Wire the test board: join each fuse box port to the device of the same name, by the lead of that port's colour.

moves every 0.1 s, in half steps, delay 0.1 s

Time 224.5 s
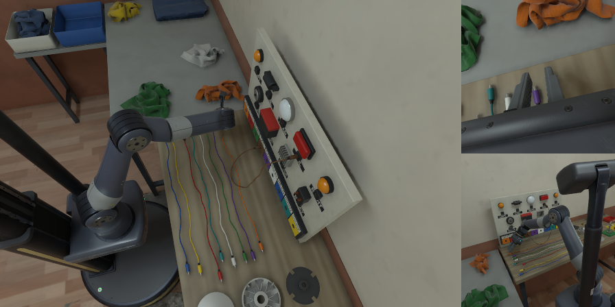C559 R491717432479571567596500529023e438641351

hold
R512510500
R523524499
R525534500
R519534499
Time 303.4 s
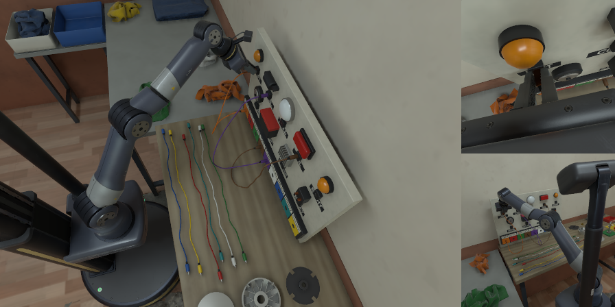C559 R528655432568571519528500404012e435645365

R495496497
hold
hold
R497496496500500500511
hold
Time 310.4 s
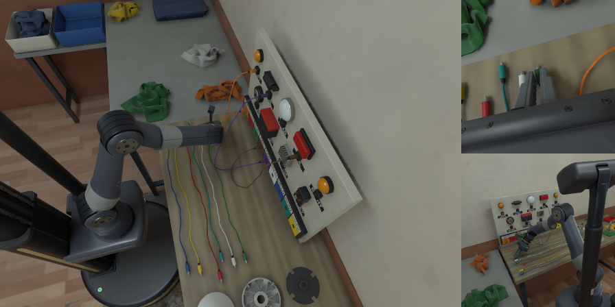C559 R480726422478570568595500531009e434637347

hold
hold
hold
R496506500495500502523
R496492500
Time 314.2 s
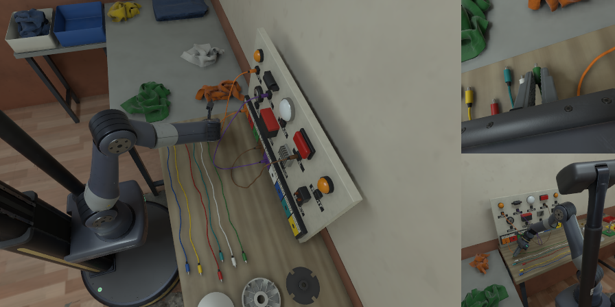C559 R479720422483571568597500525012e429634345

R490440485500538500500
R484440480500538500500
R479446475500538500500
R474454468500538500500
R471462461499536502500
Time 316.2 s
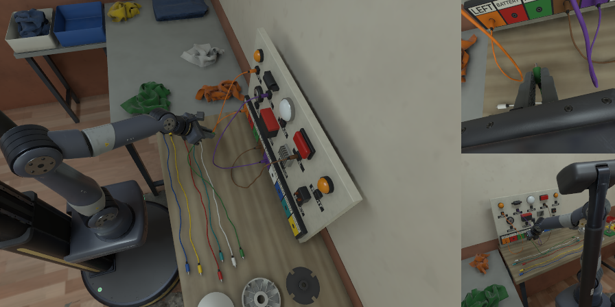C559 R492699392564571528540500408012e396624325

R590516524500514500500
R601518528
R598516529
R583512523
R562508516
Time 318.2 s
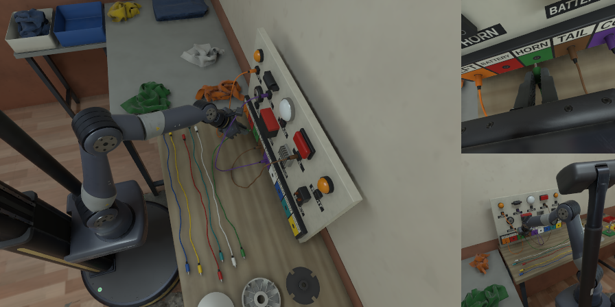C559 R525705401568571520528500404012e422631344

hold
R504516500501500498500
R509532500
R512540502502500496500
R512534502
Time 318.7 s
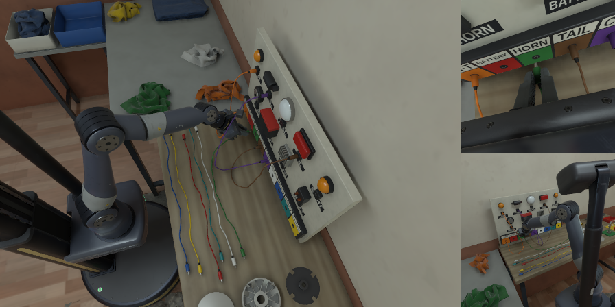C559 R525707401568571520528500404012e424632345

R514524503
R519510503
R519504503
R514500503
R512498502
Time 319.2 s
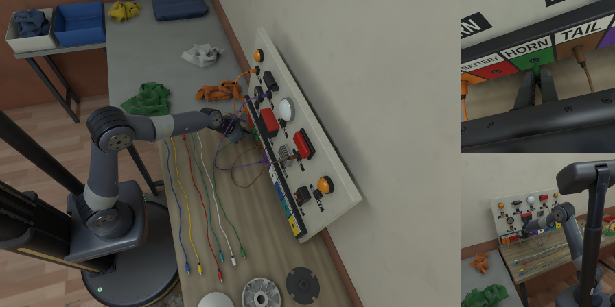C559 R530714403569570520528500404012e429635348

R512498502
R516496504
R519498503
R522498505
R522500505
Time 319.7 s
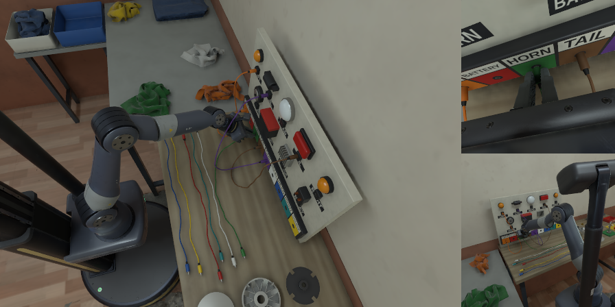C559 R533714404568570520528500404012e431636349

hold
hold
R507500499
R497500496
R495498497
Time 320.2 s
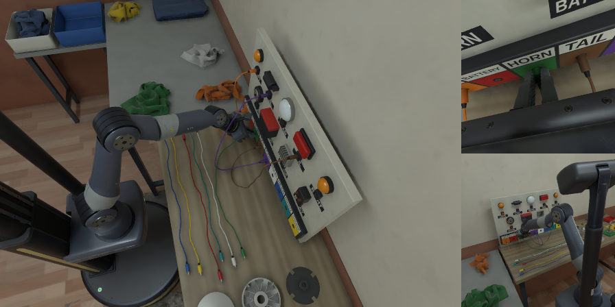C559 R533714404568571520528500404012e431636349

hold
R497498496
hold
R497498496500500500511
hold
hold
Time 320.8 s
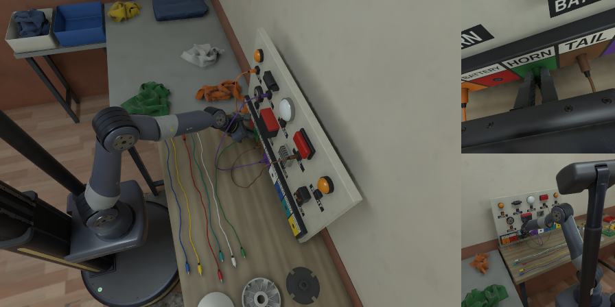C559 R533714404569569521528500404012e431636349

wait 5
R498498499
hold
hold
hold
R481486492
R458474486
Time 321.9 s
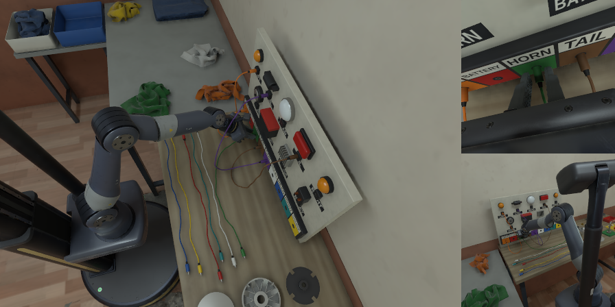C559 R533714404569569520528500404023e431636349

R432466479
R414464474
R404464471
R401466469500502500500
R399470468500508500500
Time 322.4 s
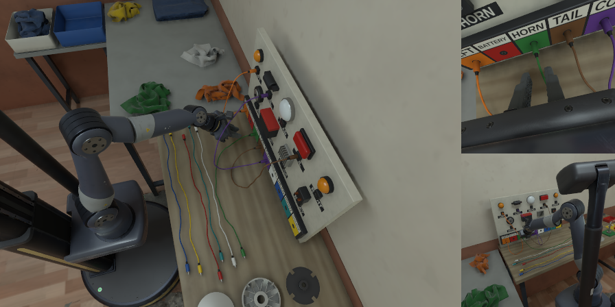C559 R514706399569569521528500404023e415628340

R399472468499514502500
R402472463499524502500
R404474455499532502500
R418478437499536502500
R438482418499538502500
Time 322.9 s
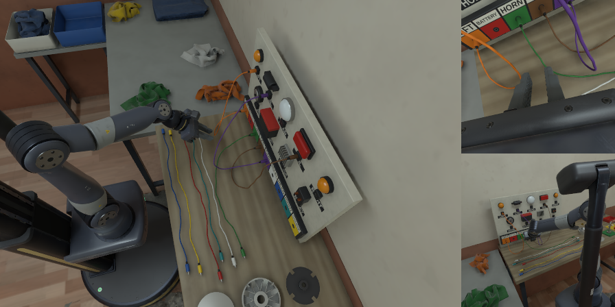C559 R488698389572569509512500401023e396624325

R468490400499538502500
R494498390499538502500
R516504388499540502500
R528506390500540500500
R533508388500538500500
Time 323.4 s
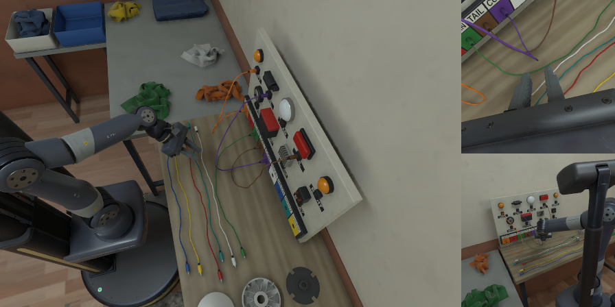C559 R481696363570570484478500403023e387624315

R534508387499538502500
R534508391499538502500
R534508391500538500500
R534508391500538500500
R532508390500538500500
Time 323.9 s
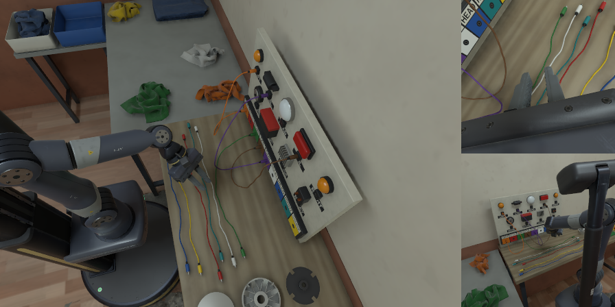C559 R489699334560570462446501416023e387624319

R534508391499538502500
R535508389497538501500
R536510392498538499500
R539514398500536500500
R551524407500536500500
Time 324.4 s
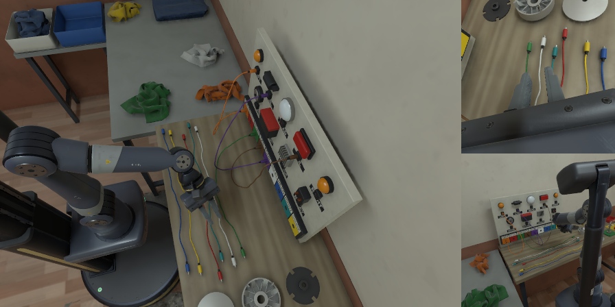C559 R497701306543571444421500439023e398624324

R562536424500536500500
R572548451500532500500
R576556473500528500500
R565550490498518499500
R545536502
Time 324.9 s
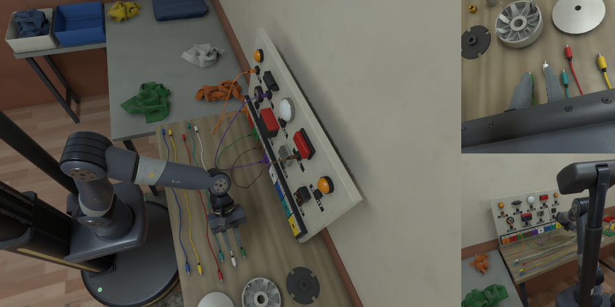C559 R514711289524571434406500466023e426630325

R523518503
R508506502
hold
hold
R500520496
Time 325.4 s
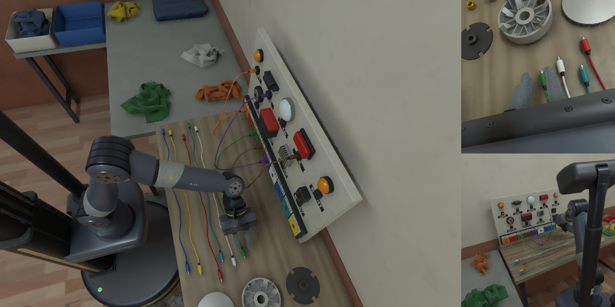C559 R520716289522571433405500469023e434633325

R500542491
R499546493
R499536497
R498530499
R498522499
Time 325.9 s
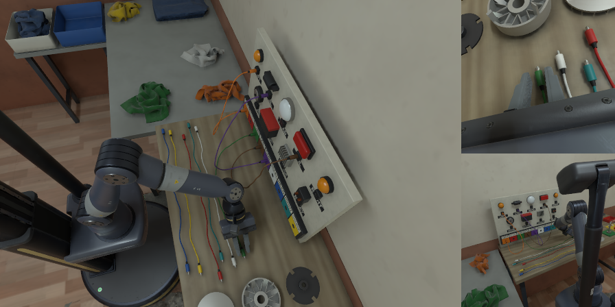C559 R521726288522571433405500469023e439636325

R498512499
hold
hold
R498500499502500501477
hold
hold
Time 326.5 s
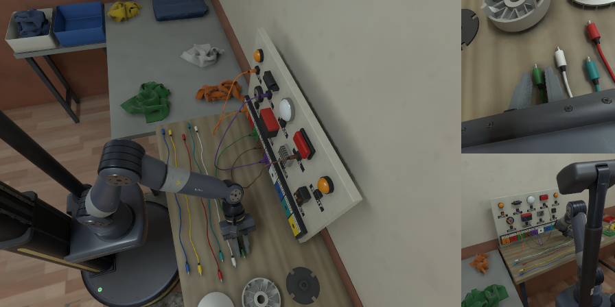C559 R521728288522571433405500469021e440637325

hold
hold
hold
R500478500
R498452499500498500500
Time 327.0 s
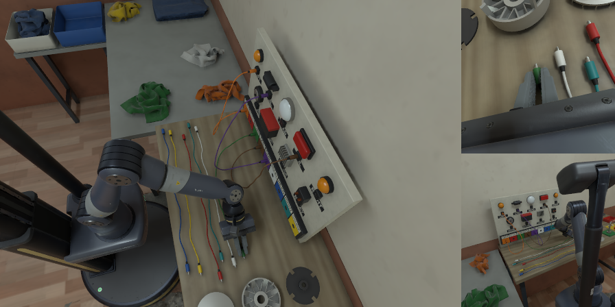C559 R521728288522571433405500468012e440636325

R493422501500488500500
R485402503500478500500
R469394506500474500500
R459398509500472500500
R446412516500472500500
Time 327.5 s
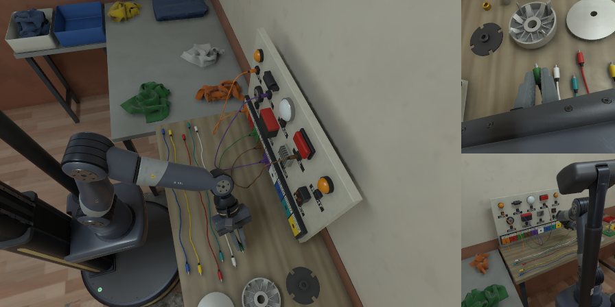C559 R516705289533571438411500454012e424629324

R436424526500472500500
R433438548500472500500
R437450570500472500500
R448466588500472500500
R455476599502472501500
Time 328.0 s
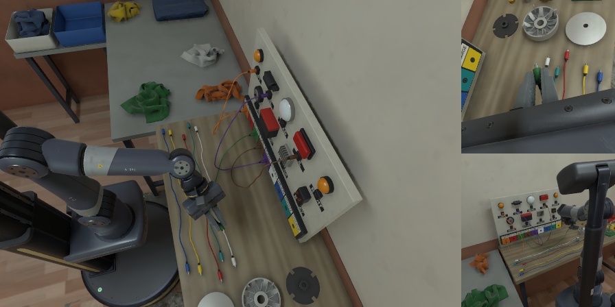C559 R500687302549570448427500432012e393624323

R464484603502472501500
R468488608502472501500
R468492610502470501500
R468492610502470501500
R468490613500470500500
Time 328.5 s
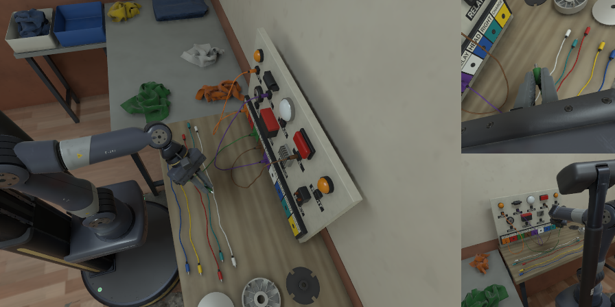C559 R490683330561571463448500415012e381625317

R470492609499470502500
R469490611502470501500
R467490612502470501500
R468490613502470501500
R468490613502470501500
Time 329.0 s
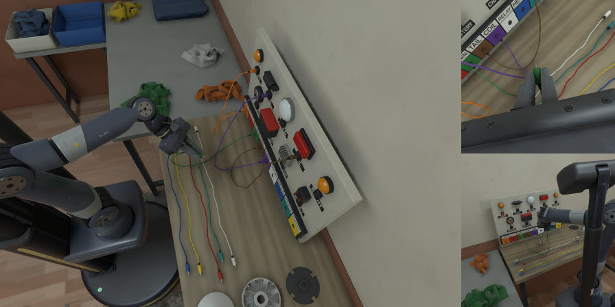C559 R481680360568571481474500404012e382625312

R469490611502470501500
R471492612500470500500
R483492616500470500500
R500492616502470501500
R531496606502470501500
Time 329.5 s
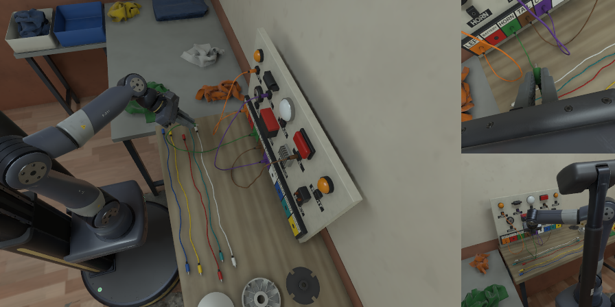C559 R475678386571571498498499400012e390624317

R562498591502470501500
R585502569503470499500
R600504550501472498500
R607504538501482498500
R610506532
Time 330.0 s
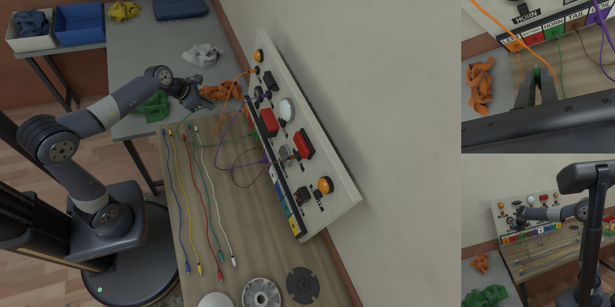C559 R494678409568571519527500404012e401625332

R609506530
R606506528
R586506522
R562504516
R530500507
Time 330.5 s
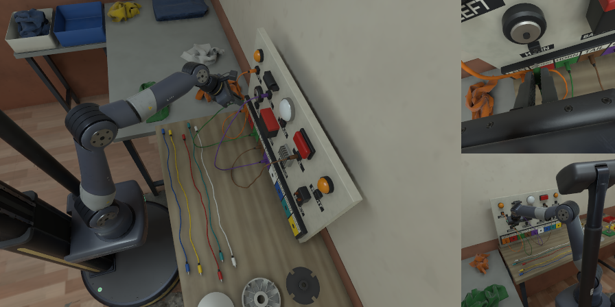C559 R519679417567571519528500404012e418630347

R509500500
hold
hold
hold
hold
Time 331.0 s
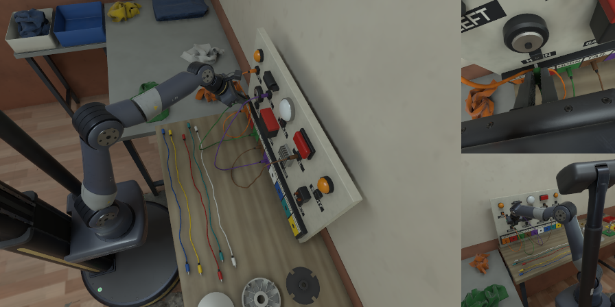C559 R522679418568571520528500404012e421632349

hold
R504514500
R511532501
R512540502
R512534502
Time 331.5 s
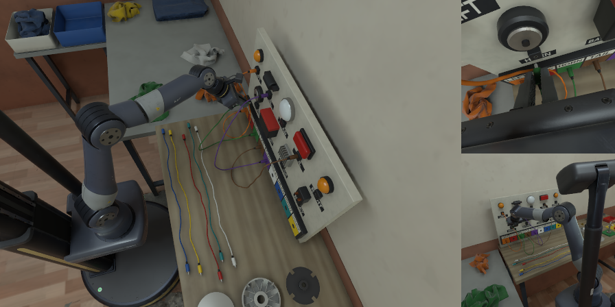C559 R524684418568571519528500404012e422633350

R517524502
R519512503
R516504504
R514498503
R515498501
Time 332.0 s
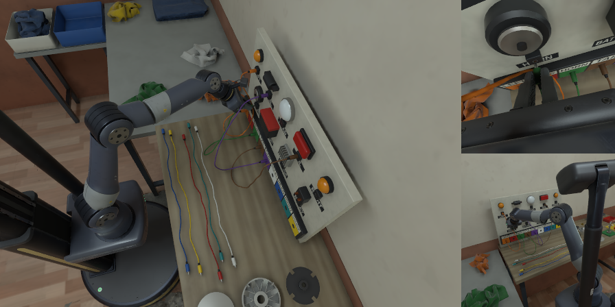C559 R528689420568571519528500404012e426635352

R515498501
R515498501
R519498503
R522498505
R527498505
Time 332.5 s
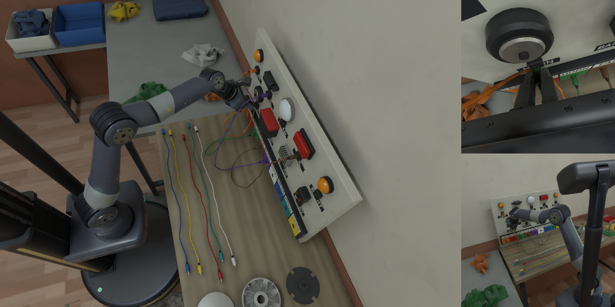C559 R530688420567572519528500404012e429637354

hold
hold
hold
R516498504
R506498501
R497498496
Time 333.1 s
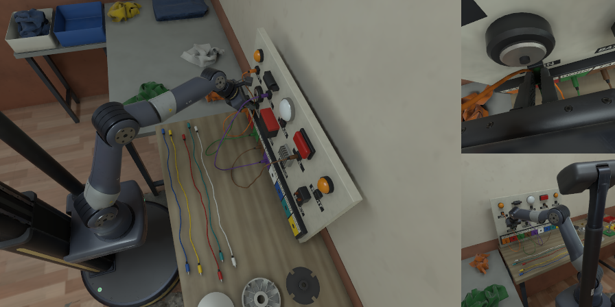C559 R531688420566572519528500404012e430637355

R496498495
R496498495501500498500
hold
hold
R497498496500500500511
hold
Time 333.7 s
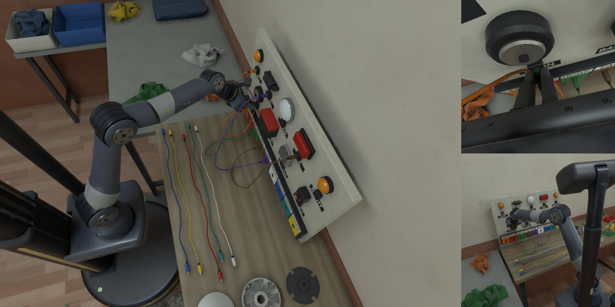C559 R531689420568571520528500404012e428636354

hold
hold
hold
hold
R479488493
R454478484
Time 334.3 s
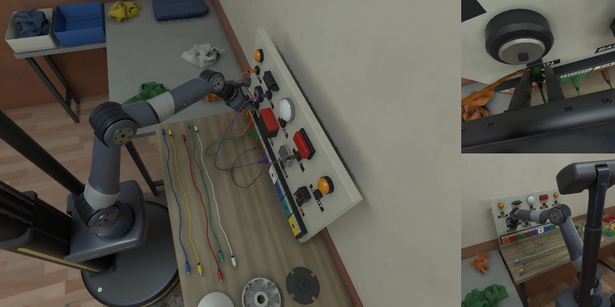C559 R530689420568571520528500404023e428636353

R427470476
R406474472
R397478467
R396484466499502502500
R391488466499508502500
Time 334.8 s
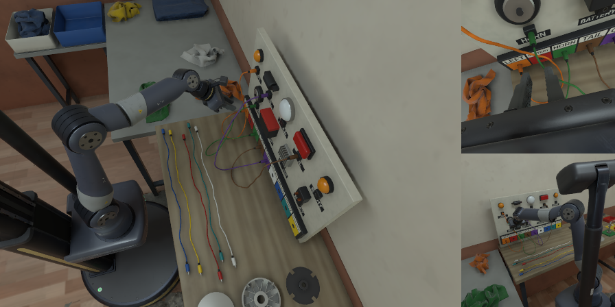C559 R508682413568570520528500404023e413628343

R394492465499516502500
R395494459499524502500
R402496449499530502500
R419500431500534500500
R440506410500536500500
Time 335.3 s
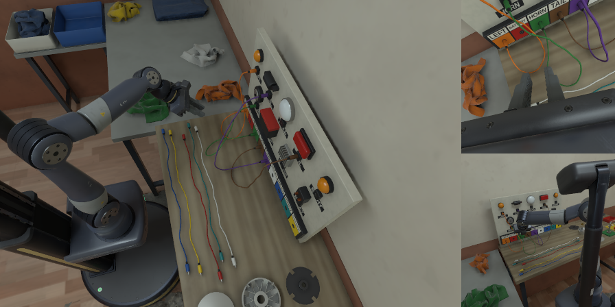C559 R480681402570571507509500400023e398624329

R472512393499536502500
R501516385499536502500
R521520386499536502500
R530520386500536500500
R535520389500536500500
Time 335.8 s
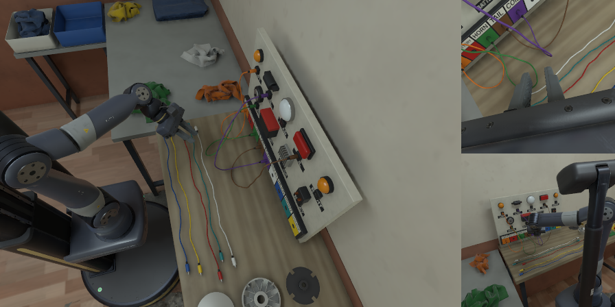C559 R477685374569571484477500403023e390624317

R535518389500536500500
R535520389497534501500
R534520387497534501500
R535520389500536500500
R534520391500536500500
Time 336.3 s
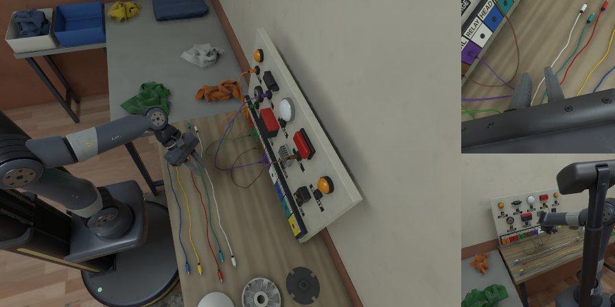C559 R486691344560571463447500415023e387624317

R534520391500534500500
R534518391498534499500
R535520389498534499500
R535520389500534500500
R535520389500534500500
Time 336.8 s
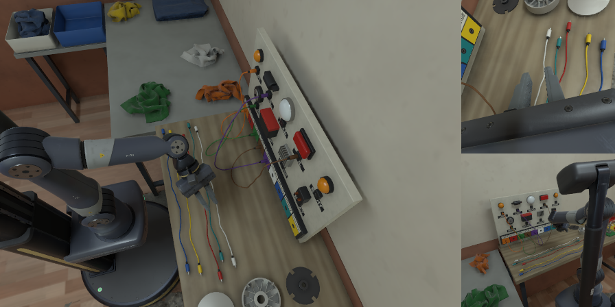C559 R494696315546571446424500436023e392624322

R536522392498534499500
R538528398498534499500
R542536402500534500500
R548552417500532500500
R551566439498528499500
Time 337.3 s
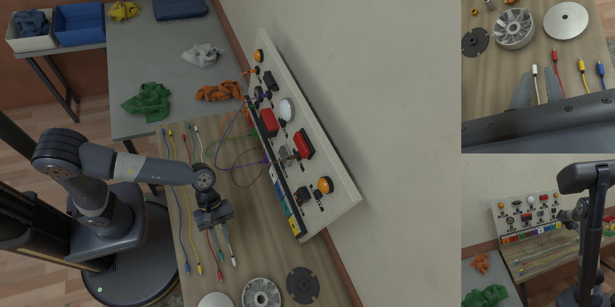C559 R504704288527571435407500462023e410625324

R546564466498516499500
R533550486
R515526497500500500500
R504510500
hold
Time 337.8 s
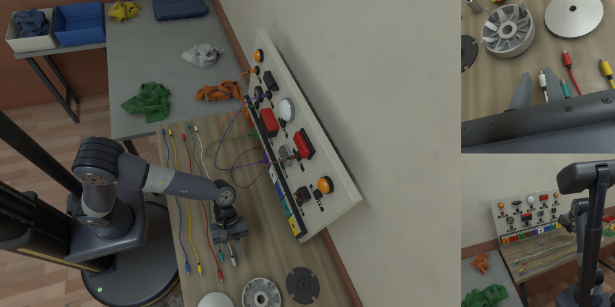C559 R513716282520571432404500472023e429631323

hold
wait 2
R499520497
R500540496
R500546496
R499536497
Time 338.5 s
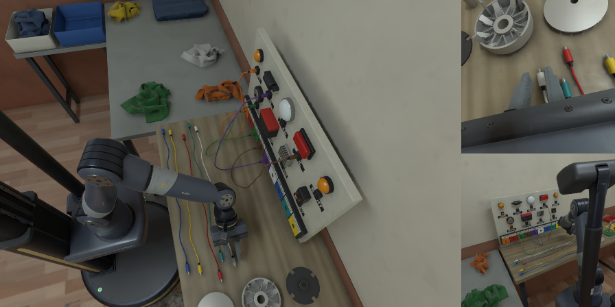C559 R513722281520571432404500472023e432632323

R498528499
R498522499
R498514499
hold
hold
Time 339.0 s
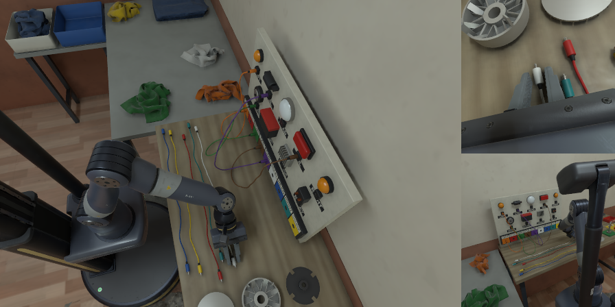C559 R513728281520571432404500472023e436634322

R500500500500500500477
hold
hold
hold
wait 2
R498476499
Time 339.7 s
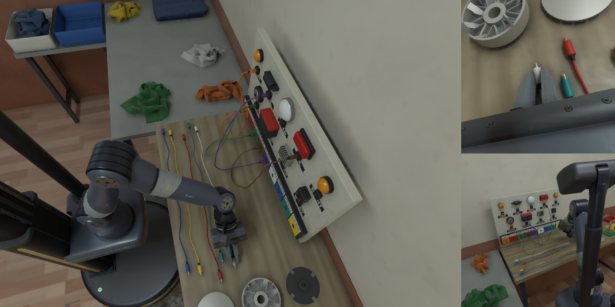C559 R513728281520571432404500472012e436634322

R498450499500498500500
R497428501500484500500
R494422503500470500500
R487418507501464498500
R483422511501462498500
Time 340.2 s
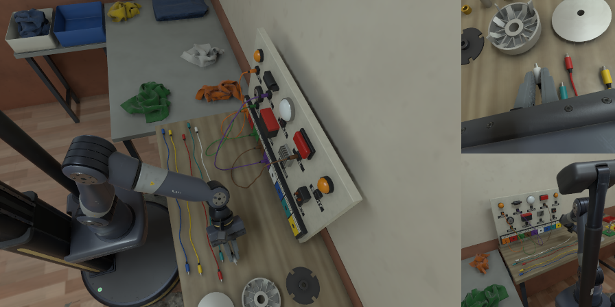C559 R512713282530571436409500458012e425629322

R472432521500462500500
R463442535500462500500
R461460551500464500500
R463474564500464500500
R467486569500462500500
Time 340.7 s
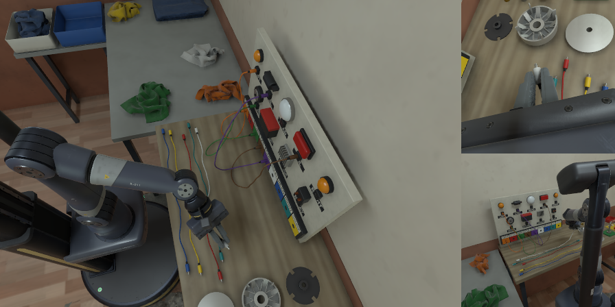C559 R503698291550571450429500429012e399624323

R470490572500462500500
R473496574502462501500
R476498578502462501500
R477498576500462500500
R479500577500462500500
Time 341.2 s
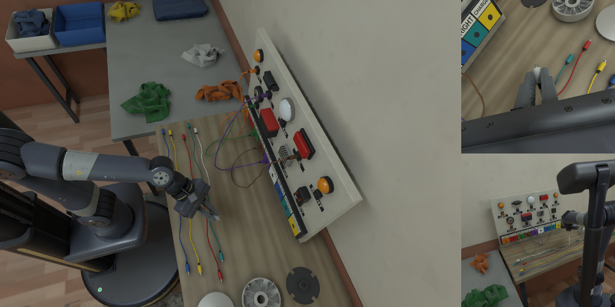C559 R496696312564571470459500409012e381625322

R485502578502462501500
R494502579502462501500
R508504577502462501500
R523508574500462500500
R542512566500462500500
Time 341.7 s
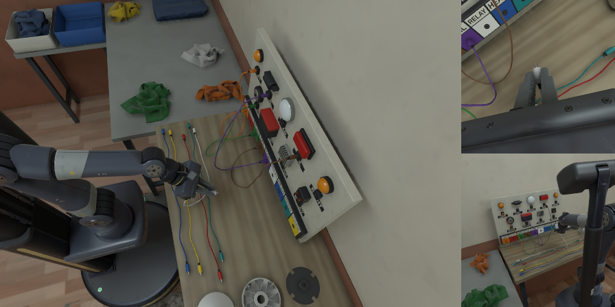C559 R494697333570571495493500400012e376626319

R554512555502464501500
R567514541503462499500
R576514532501464498500
R587514529501476498500
R596518529500488500500
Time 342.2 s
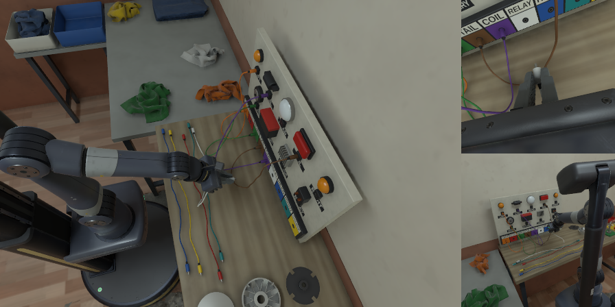C559 R511700345568571518525500403012e393624323

R598520529
R596518529
R581514523
R559510516
R529504509
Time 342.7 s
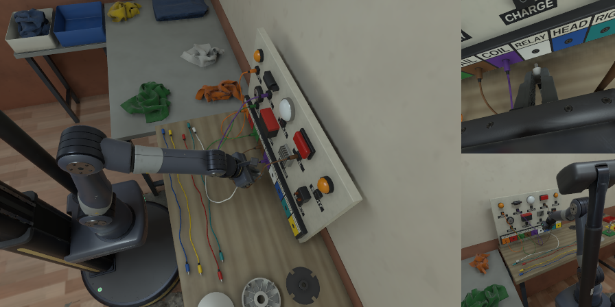C559 R536705352567571520528500404012e420628328

hold
hold
R498498499
hold
hold
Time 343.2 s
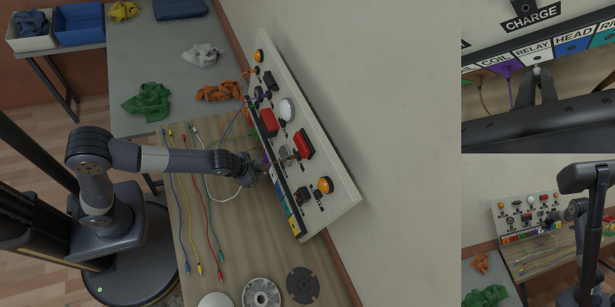C559 R538705353568571520528500404012e423629328

hold
hold
hold
hold
hold
